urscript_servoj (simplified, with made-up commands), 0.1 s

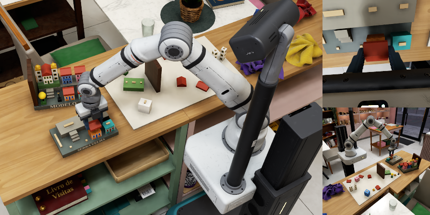R joints -53 41 95 0 45 53, 408 458 96, 0 0 -100, 1 -100 0, 45. Torso joints 530. Base. Camera -591 812 1437, 54 -36 -76, -50 -86 5
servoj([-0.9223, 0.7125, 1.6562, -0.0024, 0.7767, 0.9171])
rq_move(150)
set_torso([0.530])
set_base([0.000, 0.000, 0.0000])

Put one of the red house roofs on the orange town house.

servoj([-0.9220, 0.7200, 1.6561, -0.0022, 0.7697, 0.9162])
rq_move(172)
